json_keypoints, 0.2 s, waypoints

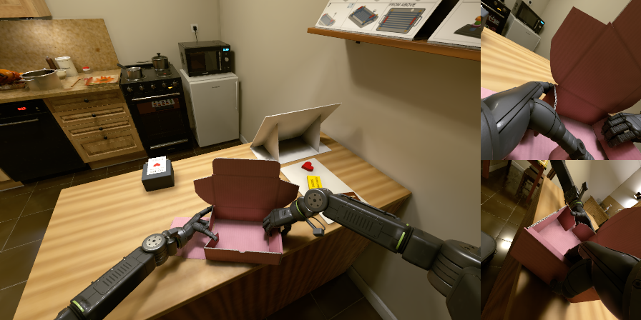R 481 -152 876, 0 4 -100, 14 99 4, 25, tips 13 24 103, 17 60 105, 3 63 105, -10 69 102, -23 59 92. L 522 48 896, -1 -98 -19, -100 0 7, 81, tips 22 27 95, 19 -112 90, 3 -108 100, -8 -31 49, -18 -32 45. Base. Head -4 39. Camera 136 -5 1485, 78 -5 -63, -7 -100 0
{"right": {"points": [480.2, -156.0, 995.8, 477.5, -173.9, 875.1, 483.8, -129.6, 876.7], "thumb": [13.2, 24.0, 103.4], "index": [17.2, 60.1, 105.0], "middle": [3.1, 62.6, 104.8], "ring": [-10.1, 69.3, 102.1], "little": [-23.1, 59.2, 92.0]}, "left": {"points": [523.3, 165.9, 919.2, 471.9, 48.0, 899.6, 572.3, 48.2, 892.9], "thumb": [22.4, 26.8, 95.2], "index": [18.8, -112.2, 90.4], "middle": [3.2, -108.1, 100.4], "ring": [-8.4, -31.5, 49.5], "little": [-18.1, -31.5, 45.4]}, "base": [0.0, 0.0, 0.000], "head": [-0.067, 0.680]}

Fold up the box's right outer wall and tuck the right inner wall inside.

{"right": {"points": [481.0, -155.5, 991.5, 478.7, -172.5, 871.4, 483.6, -137.5, 871.6], "thumb": [13.2, 29.0, 102.4], "index": [17.2, 53.2, 104.0], "middle": [3.1, 58.5, 104.8], "ring": [-10.1, 67.9, 102.1], "little": [-23.1, 56.7, 92.0]}, "left": {"points": [521.6, 163.5, 912.4, 470.2, 45.9, 891.1, 570.7, 45.6, 887.4], "thumb": [-2.0, 23.5, 94.2], "index": [18.9, -110.7, 91.9], "middle": [3.2, -107.9, 100.5], "ring": [-8.6, -31.6, 49.1], "little": [-17.1, -32.2, 45.6]}}
